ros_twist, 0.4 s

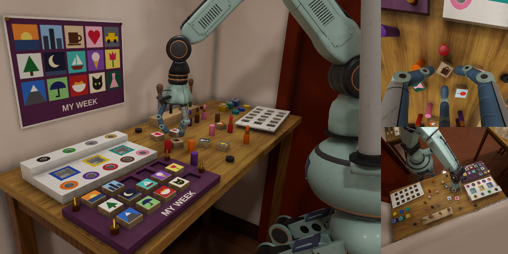R 412 250 59, 0 1 -100, 91 -42 0, 47, tips 0 -31 146, 27 16 147, -27 16 146. Base. Camera -97 951 370, 51 -79 -33, -83 -55 4

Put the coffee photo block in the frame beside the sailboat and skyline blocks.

twist: {linear: {x: -0.001, y: -0.002, z: -0.007}, angular: {x: 0.00, y: 0.00, z: 0.00}}
gripper: {position: 0.047}
thumb: {thumb_x: 0.000, thumb_y: -0.002, thumb_z: 0.000}
index: {index_x: 0.002, index_y: 0.000, index_z: 0.001}
middle: {middle_x: 0.000, middle_y: 0.000, middle_z: 0.000}
cmd_vel: {linear: {x: 0.000, y: 0.000}, angular: {z: 0.000}}
